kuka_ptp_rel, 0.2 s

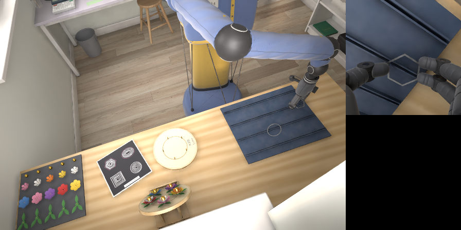R joints 98 -15 -110 92 -68 7 66, 551 343 808, -1 0 -100, -65 76 0, 48, tips 0 -35 160, 15 35 163, -15 36 162. Torso joints 659. Base. Camera 1193 -225 1848, -53 -7 -84, 7 99 -13

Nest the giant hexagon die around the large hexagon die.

PTP_REL {A1 0.07, A2 0.02, A3 0.09, A4 -0.01, A5 -0.08, A6 0.07, A7 -0.03}
GRIP(46.3)
